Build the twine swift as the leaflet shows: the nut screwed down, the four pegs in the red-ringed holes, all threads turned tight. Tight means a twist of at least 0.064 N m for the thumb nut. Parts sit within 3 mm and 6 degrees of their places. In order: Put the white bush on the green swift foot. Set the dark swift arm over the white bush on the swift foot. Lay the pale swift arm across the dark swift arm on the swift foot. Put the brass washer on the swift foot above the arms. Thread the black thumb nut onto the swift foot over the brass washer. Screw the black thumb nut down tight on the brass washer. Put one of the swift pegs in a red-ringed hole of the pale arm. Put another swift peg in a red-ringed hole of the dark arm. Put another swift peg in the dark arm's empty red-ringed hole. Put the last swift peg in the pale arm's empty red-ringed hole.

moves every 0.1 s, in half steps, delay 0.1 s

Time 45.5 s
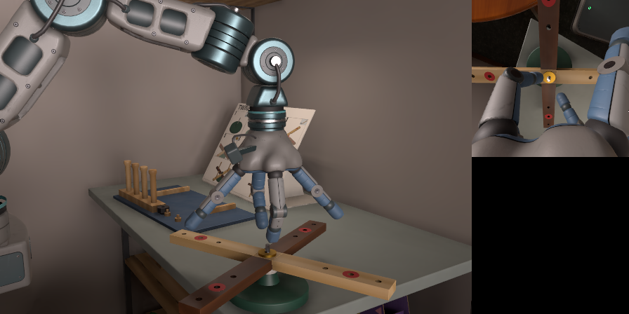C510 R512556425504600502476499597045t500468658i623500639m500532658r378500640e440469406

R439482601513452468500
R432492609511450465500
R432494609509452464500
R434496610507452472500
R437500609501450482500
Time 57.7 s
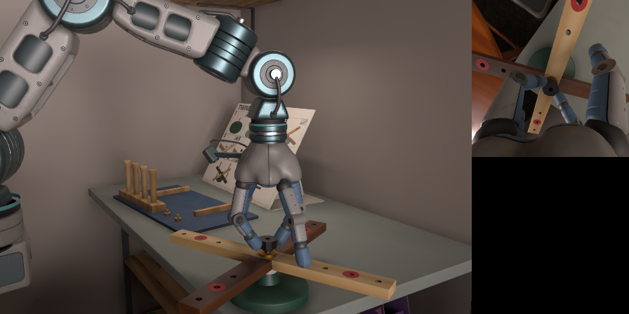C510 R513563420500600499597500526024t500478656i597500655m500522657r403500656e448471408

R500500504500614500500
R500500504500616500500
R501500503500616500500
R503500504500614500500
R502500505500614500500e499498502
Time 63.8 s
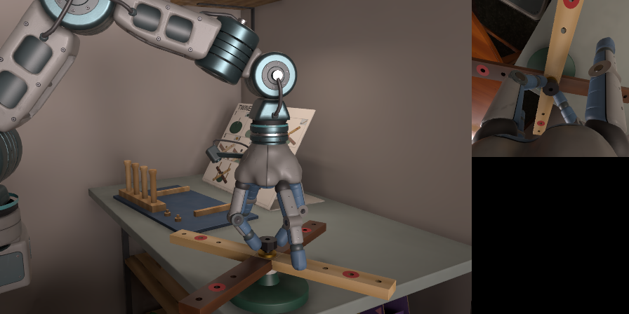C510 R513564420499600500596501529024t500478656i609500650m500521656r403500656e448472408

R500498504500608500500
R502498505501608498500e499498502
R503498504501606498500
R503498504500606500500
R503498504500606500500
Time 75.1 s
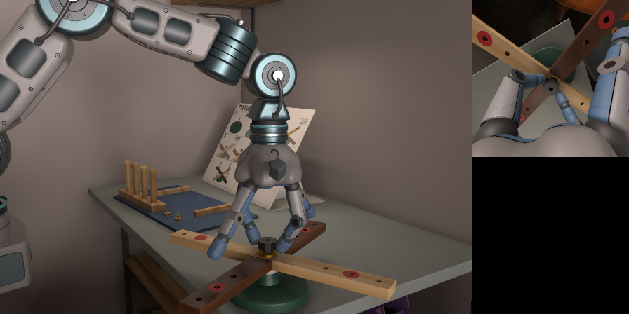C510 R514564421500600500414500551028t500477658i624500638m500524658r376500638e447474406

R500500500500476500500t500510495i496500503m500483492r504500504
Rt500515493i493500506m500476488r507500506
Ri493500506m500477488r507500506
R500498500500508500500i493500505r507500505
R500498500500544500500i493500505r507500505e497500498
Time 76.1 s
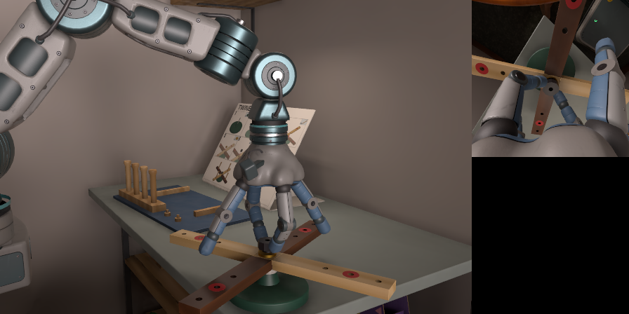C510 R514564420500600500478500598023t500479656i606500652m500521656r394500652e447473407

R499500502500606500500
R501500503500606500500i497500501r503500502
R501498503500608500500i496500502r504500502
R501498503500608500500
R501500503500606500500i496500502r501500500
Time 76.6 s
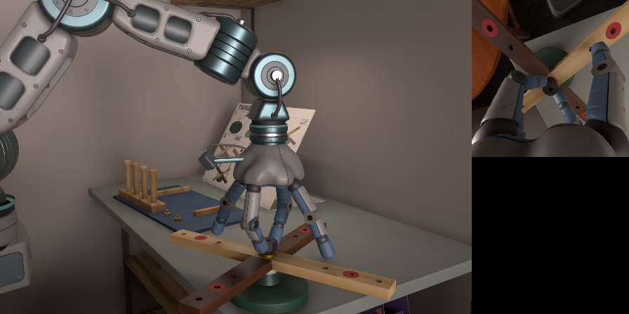C510 R514564420500600499571500571023t500479656i600500655m500521656r400500655e448472408

R501500503500606500500r502500500e502500501
R501498503500606500500
R501498503500606500500
R503500504501608498500
R501498503501608498500
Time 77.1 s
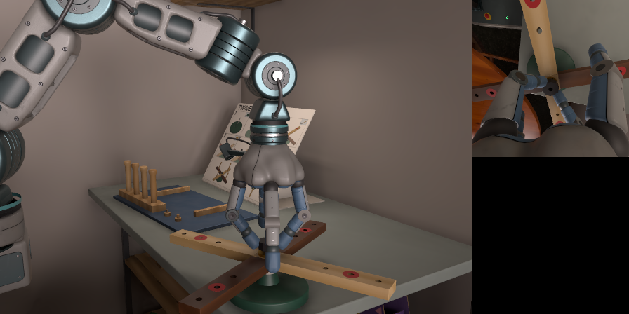C510 R513564420499600499599501490023t500479656i598500656m500521656r402500655e448471409

R503498504501606498500
R503500504500606500500e502500501
R503498504500606500500
R503498502501608498500
R503500502501608498500
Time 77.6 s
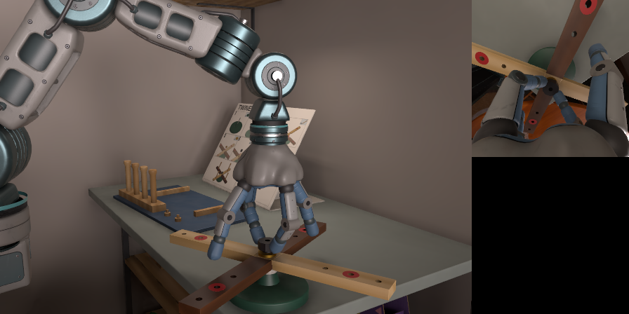C510 R513564420499600500545500411023t500479656i597500656m500521656r402500655e449470409

R503498502501604498500
R503498502500592500500
R503498502500576500500e499500502
R503498502498558499500
R503498502499542497500
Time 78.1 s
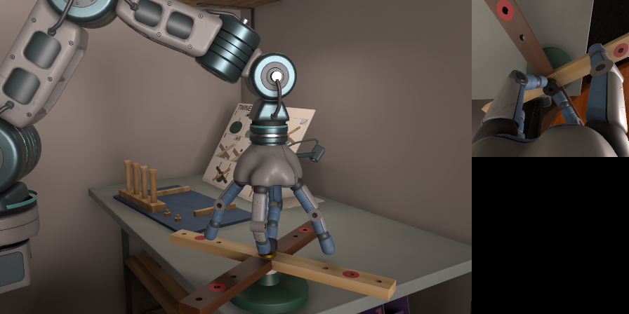C510 R513564421499600500460500408024t500479656i597500656m500522657r402500655e449469411

R503500502501522498500
hold
R502498501500502500500
hold
Rt500510496m500482492r501500501
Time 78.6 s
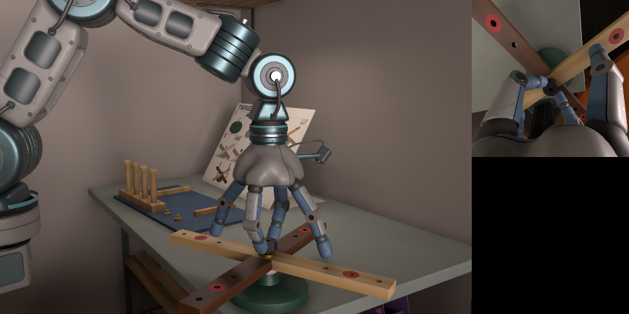C510 R513564421500600500451500413024t500479656i597500656m500522657r402500655e449469411

Rt500503499m500494498r500500501
R502496501t500499500m500501500r500500499
Rt500497500m500503500r500500499
Rt500495500m500504499
Rt500492500i513500493m500506499r487500493
Rt500493501i517500490m500506500r485500492
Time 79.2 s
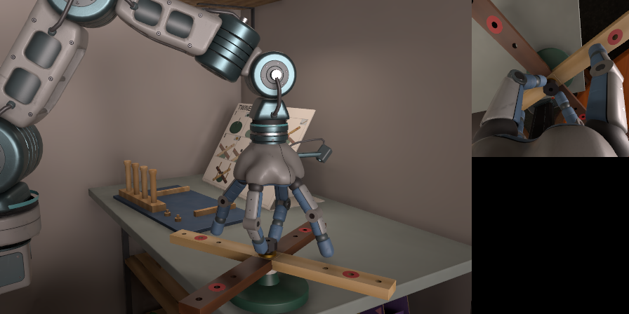C510 R514563421500600500451500413033t500475656i598500656m500527657r402500655e449469411

Ri517500490m500504500r481500488
Rt500498501i513500490r488500492
Ri511500491r492500494
R498502499r495500496
Ri505500496r495500497
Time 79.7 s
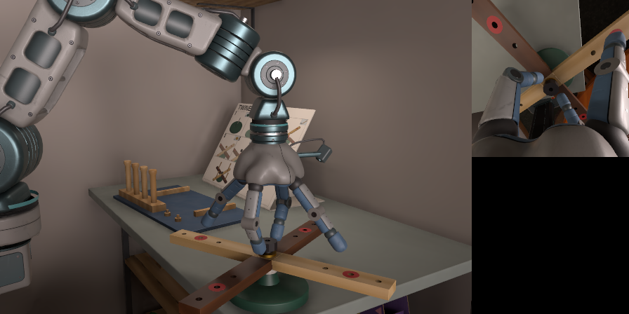C510 R514564421500600500451500413043t500469657i620500641m500532657r382500642e449469411

hold
Rr497500497
Ri501500499
R500486500
R499464502
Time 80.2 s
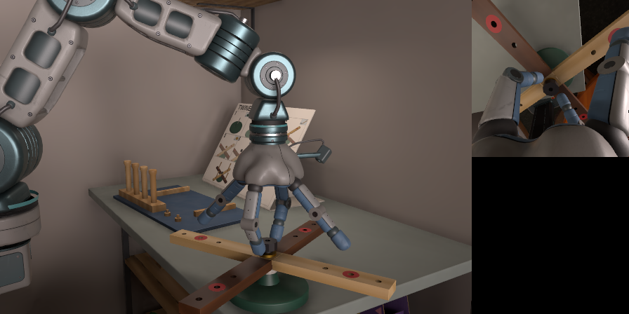C510 R513564421500600500451500413044t500469657i623500639m500532657r376500639e448469411

R495448509501490498500t500504500m500496500
R486446522503474495500
R477456533503456490500t500501500m500499500
R470472541505442487500t500505498i499500501m500493498r501500501
R467484546504434484500t500501500i500500499m500501500r500500499
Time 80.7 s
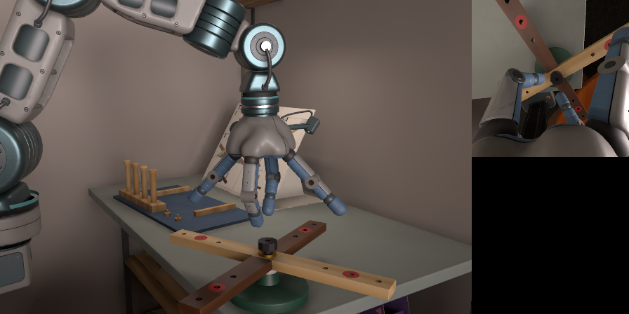C510 R511552425504600502468503405037t500472657i624500638m500529657r376500638e441464411

R466488548503432483500t500506498i499500501m500492497r501500501
R465488549501432482500t500510496i495500505m500484494r505500505
R465488549499432481500t500498501i501500499m500501501r499500499e453490485
R465488549497432480500
R465488549496434479500m500510504
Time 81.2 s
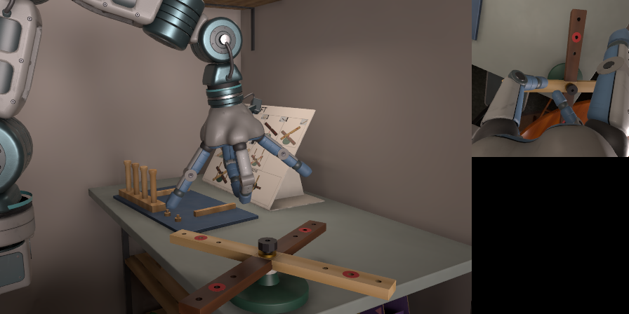C510 R501548439518598511537503407023t500478656i622500640m500520655r378500640e425460408

R467490550495434476500t500497501
R464492551493434475500
R464492548490436476500
R467490550488436477500
R467492550486434481500
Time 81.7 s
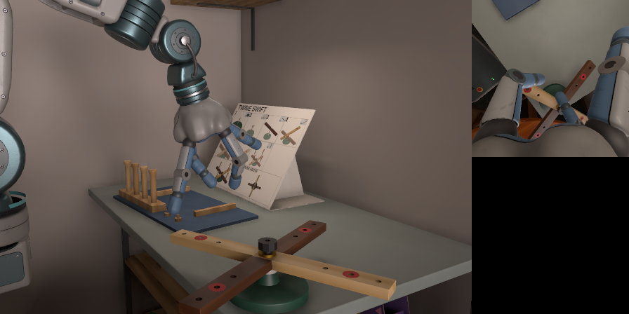C510 R492546453530593519582484445035t500473658i624500638m500527657r376500638e415458405

R467492550485434485500
R466492552484434488500
R466494552483434490500
R467494550483432490500
R467494550484432488500
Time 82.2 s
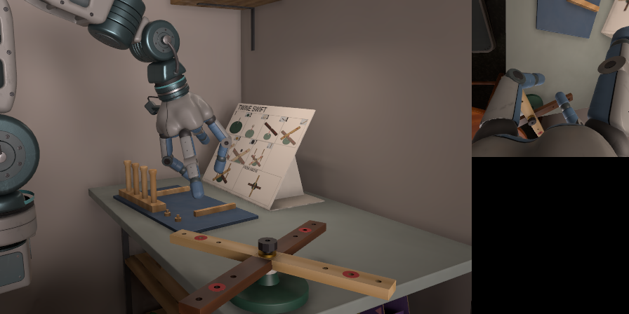C510 R483544467529593523595468507035t500473658i624500638m500527657r376500638e414458406

R466496552485432487500
R467496550487434486500
R467496550487432486500
R467496550487432486500
R466496552487432486500
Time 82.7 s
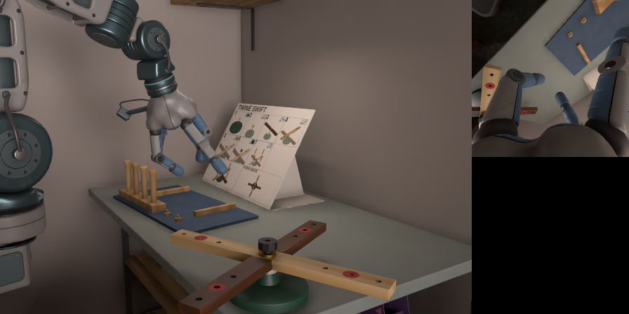C510 R475542479525593528571463560035t500473658i624500638m500527657r376500638e415458409

R466498552488434484500
R466498552489434482500
R466500552489432482500
R465500554489432482500
R465500554489434482500
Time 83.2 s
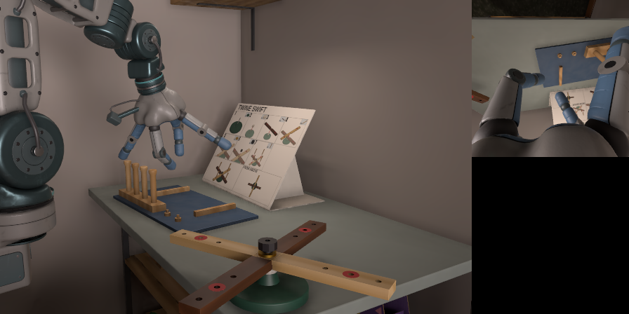C510 R466542493521593532515465593035t500473658i624500638m500527657r376500638e418458414

R465500554491434483500
R465500554491432483500
R465502554492432482500
R464502556493434480500
R463504553493434480500
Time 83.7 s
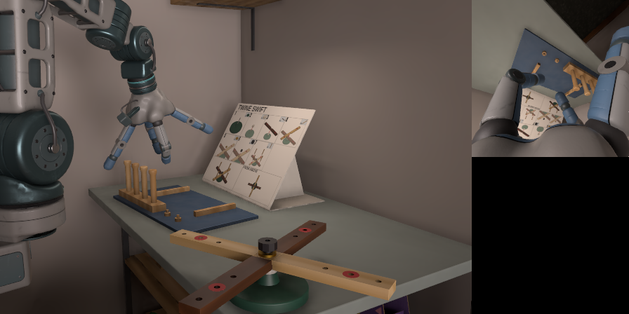C510 R457542508515593534452477585035t500473658i624500638m500527657r376500638e421458422

R465502554493432480500
R468504553496432479500
R469508551496434479500
R474520547496446482500
R482536545497464489500e509514546
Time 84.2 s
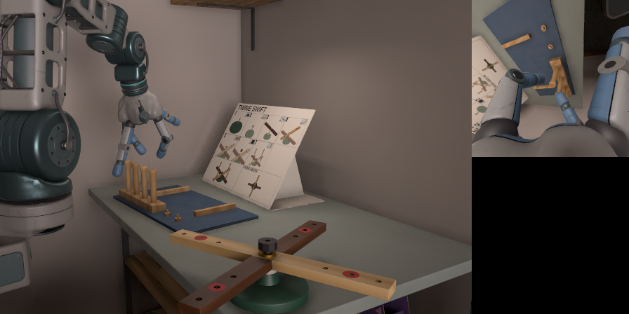C510 R446544524510592537406496535035t500473658i624500638m500527657r376500638e423459435

R492542535500482496500e509516542
R500536521501494498500e507510529
R503522511e504504514
Re502502505
hold
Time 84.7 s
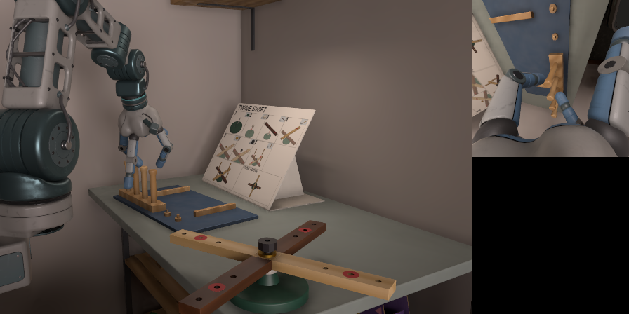C510 R445552531509592537403500523035t500473658i624500638m500527657r376500638e425462442

R498500499
hold
R500500500
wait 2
R501516507
R501534514
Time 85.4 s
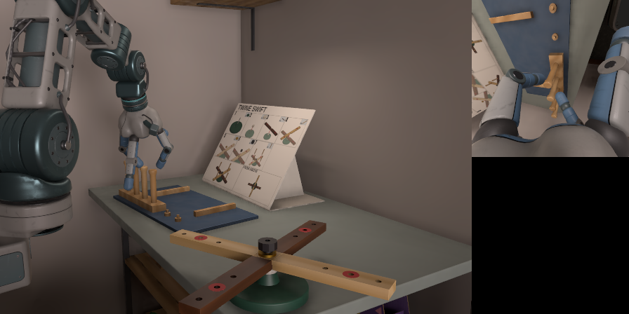C510 R445552530509592537403500524035t500473658i624500638m500527657r376500638e425462442

R503542520
R502540517
R502532513
R501524510t500506500m500495500
R502514505t500512500m500488500
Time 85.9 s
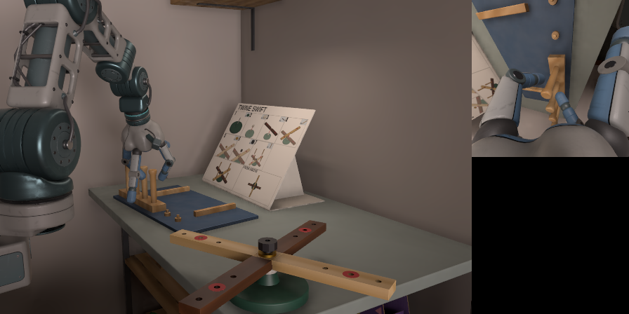C510 R446562535509592537403500524035t500473658i624500638m500527657r376500638e426464450

R501506503t500513500
Rt500506500m500489500
Rt500506500m500495500
Rt500504498m500495498
Rt500512493i497500503m500486491r503500503
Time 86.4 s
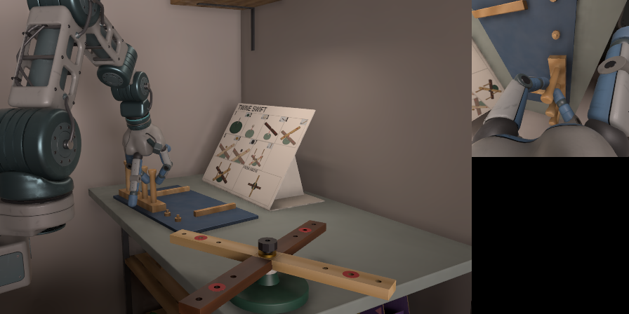C510 R446564535509592537403500524013t500484658i624500638m500516658r376500638e427465452

R500498500t500517489i494500506m500476484r506500506
R500478500t500517490i493500506m500474483r507500506
R502456497i492500506r508500506
R512440484500504500500i493500505r507500505
R525436464499510502500t500515491i493500505r507500505
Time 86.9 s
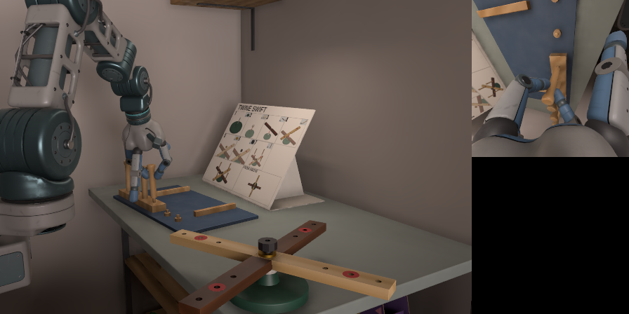C510 R446559535509592537403500524009t500487656i617500644m500516657r383500644e426464449

R549448433499520502500i493500505r507500505
R566466406497526501500i493500505r507500505
R575476395498528499500i493500504r507500504
R575478395500530500500
R575478395500530500500i496500502r504500502
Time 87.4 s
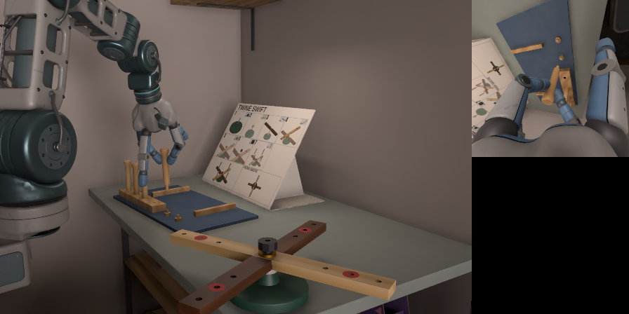C510 R461547513516593534410500543009t500487656i605500652m500516657r395500652e424459428

R576478393500530500500i495500502m500474483r505500502
R576480393500532500500i495500502r505500503
R575482395500532500500i495500502r505500502
R575484395497534501500
R578486394497536501500
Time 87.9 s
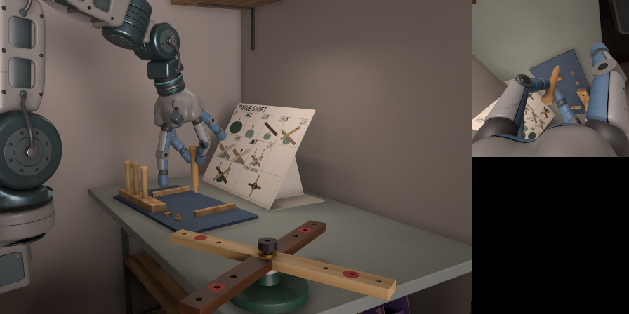C510 R482541485525592529426499567009t500487656i599500655m500515657r401500655e420458414

R578488394497536501500e500504475
R576488393498536499500e506504478
R576488393499536497500e508504482
R577490396501536498500
R578494394500534500500
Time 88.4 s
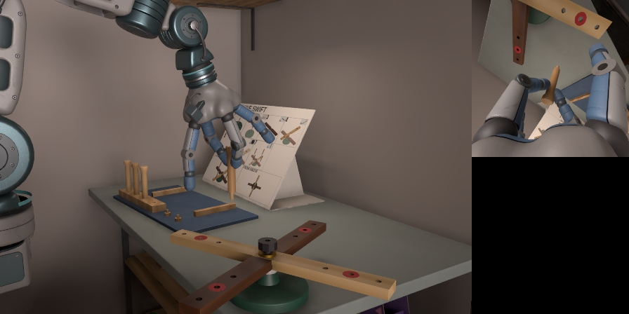C510 R503538456533593518452500588009t500487656i598500655m500515657r403500655e421459408

R576494393498532499500
R578496394498532499500
R578498394498530499500
R576500393500530500500
R576500393499530497500
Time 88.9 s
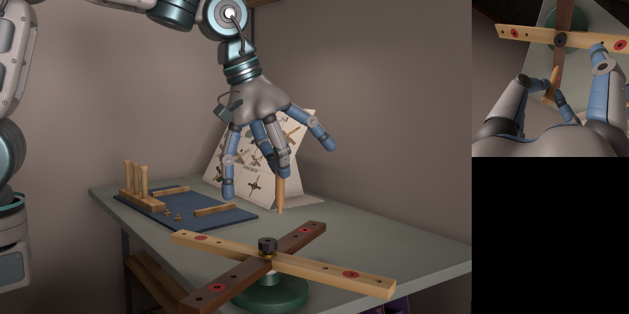C510 R523537427536593508480500598009t500487656i598500655m500515657r403500655e432462406

R575500395499530497500
R573506403499528497500
R555528427499520497500
R533546457499512497500e531524485
R515544481499506497500
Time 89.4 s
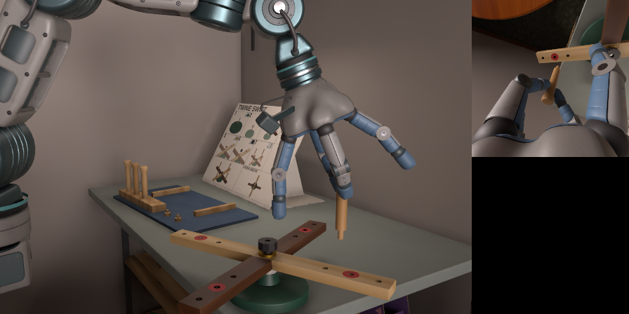C510 R541541402537593499503499600009t500487656i598500655m500515657r402500655e446469402

R505534496
R499518502
R498506503
hold
hold
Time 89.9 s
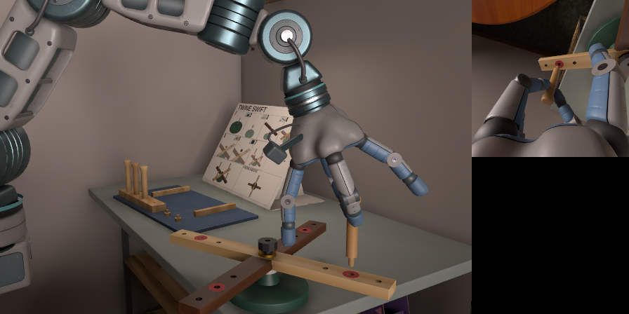C510 R542547401538592499504500600009t500487656i598500655m500515657r403500655e447470402

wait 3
R500502500
R502506501
R502508501
R502510501
R500510500503500499500
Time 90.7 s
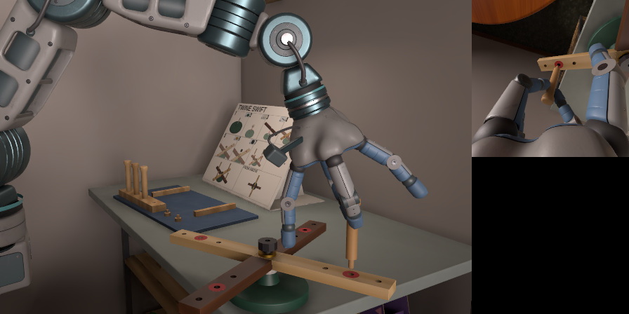C510 R542548401538592499504500600009t500487656i598500655m500515657r403500655e447470402

R500510500
R500508500t500514492m500473482
R500508500
R500510500
R500510500
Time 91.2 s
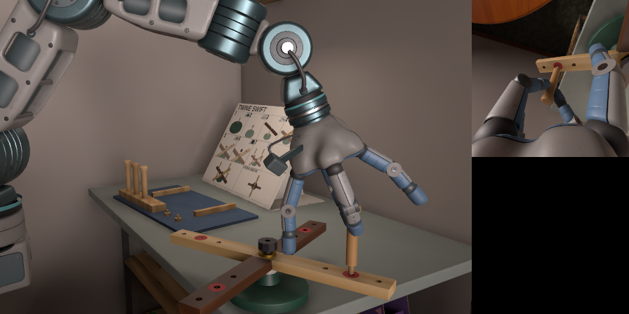C510 R542551401539592500504499600009t500486657i598500655m500515657r403500655e448470401

R500510500
R500510500
R500508500
hold
R500500500
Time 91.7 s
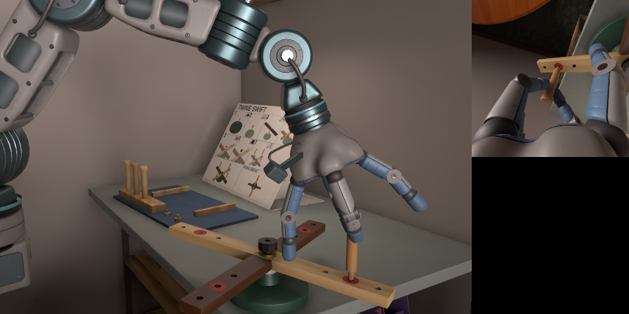C510 R542553401539592500504499600009t500486657i598500655m500514656r403500655e448471401

hold
Rt500516492m500475484
hold
hold
hold
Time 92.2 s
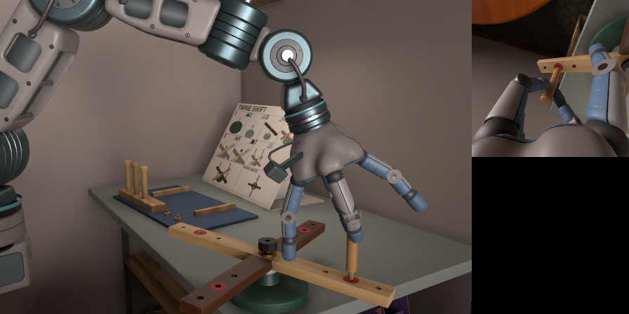C510 R542553401539592500504499600009t500486657i598500655m500515656r403500655e448471401

R500500500
R500494500
R500486500
R502480501
R502480501
R499484502
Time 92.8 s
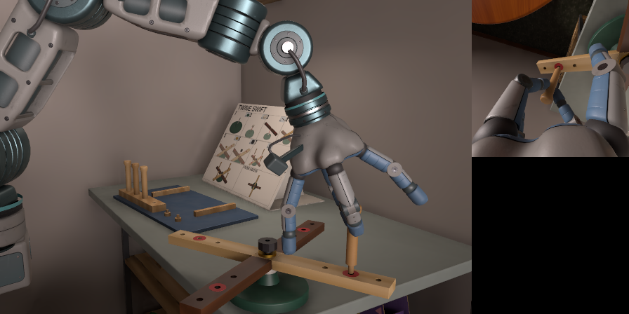C510 R542550401539592500504499600009t500486657i598500655m500515656r403500655e448470401

R496486503
hold
hold
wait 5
R501502498
R501506498498500499500
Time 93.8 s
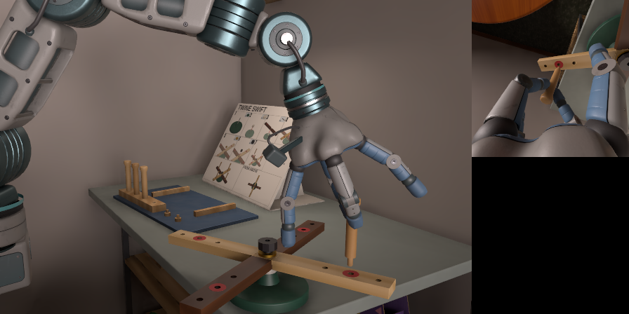C510 R542548401539592500504499600009t500486657i598500655m500515656r403500655e447470401

R501508498
R498508499498500499500
R499510497
R500510500
R500510500
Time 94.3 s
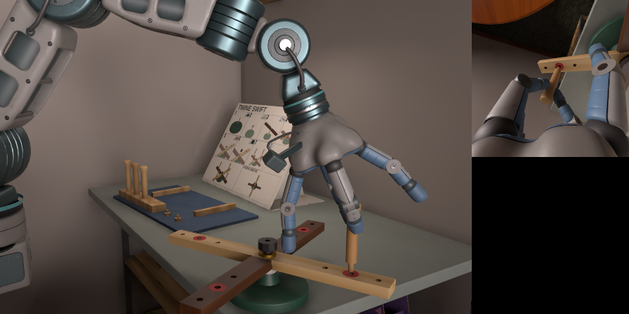C510 R542550401539592499504500600009t500486657i598500655m500515656r403500655e447470402

R500510500
R500510500
R500510500
R500508500
hold
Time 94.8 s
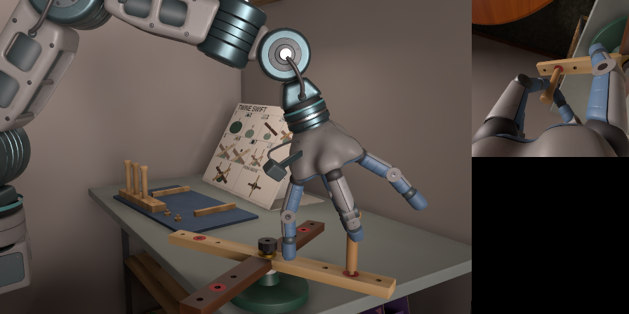C510 R542553401539592499504500600009t500486657i598500655m500515656r403500655e448470402

hold
hold
R500502500t500509496m500487493
Rt500500499m500499500
Rt500498500m500502500
Rt500496500m500504500
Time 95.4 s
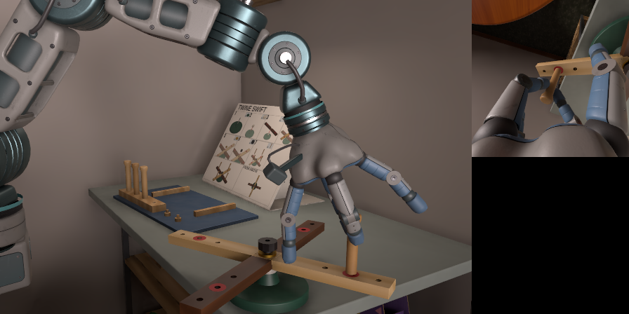C510 R542553400539592499504500600012t500485657i598500655m500516657r403500655e448471402

Rt500492500i507500496m500507500r492500496
Ri514500492m500508500r486500492
Ri520500488m500504500r485500491
Rt500499500i517500489r483500489
R497498501m500500501r487500490
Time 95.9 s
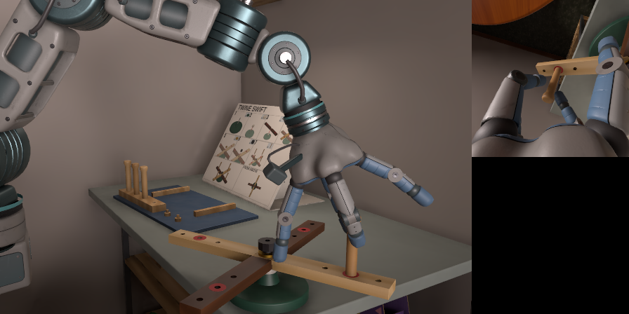C510 R542553400539592499504500600028t500476657i614500647m500523657r389500648e448471402

R490480501i507500494r491500493
R479458504t500496500i505500496m500504500r495500496
R463436516500498500500m500504500
R447428532499494502500r498500498
R433442561499482502500
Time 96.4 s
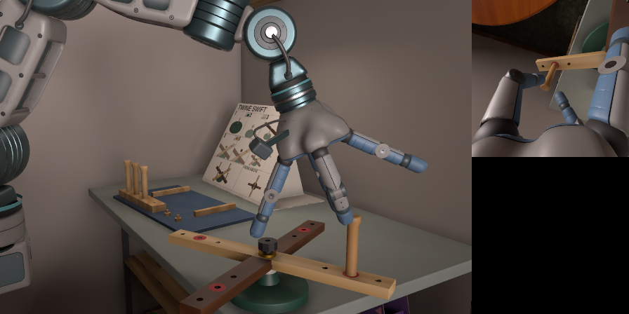C510 R536543403539592499503500600034t500473657i624500639m500527657r377500639e442467402

R426462587499472502500
R425480600499468502500
R427490606500468500500
R427494606502468501500
R425494605502468501500
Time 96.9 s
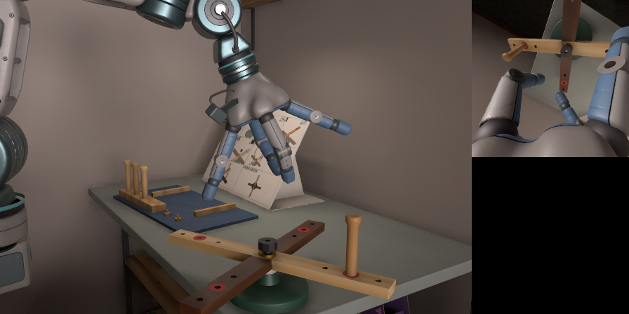C510 R515535430539592509475501597036t500472657i624500638m500527658r376500638e422459405

R427494606500468500500e464496498
R426496608500468500500
R425498605499468502500
R427500606498464503500
R430502605500462504500
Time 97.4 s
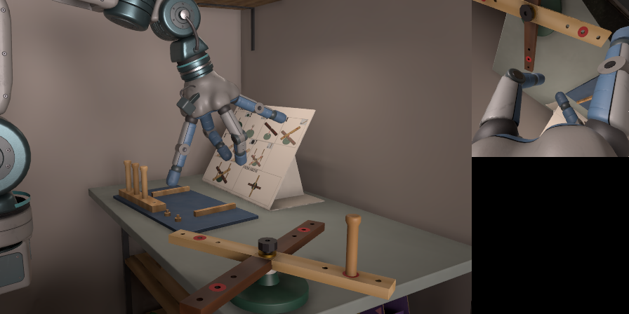C510 R497534456535592518451502587036t500472657i624500638m500527658r376500638e415459406

R428502604500464504500
R427502606501464503500
R427504606499464502500
R428506604502464501500
R428508604502464501500
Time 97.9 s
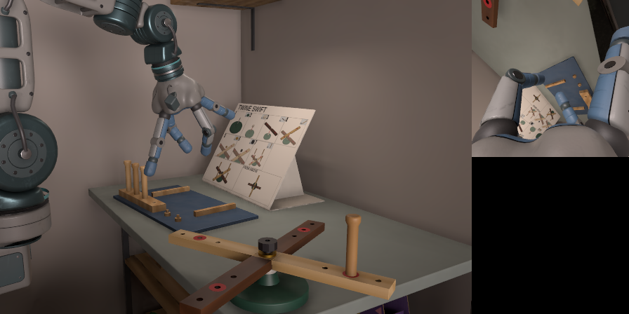C510 R477535484525593528425501566036t500472657i624500638m500527658r376500638e416458410

R428508604497466501500
R429510607492470502500
R429510607488472505500
R427512606488472505500
R428514604489472503500
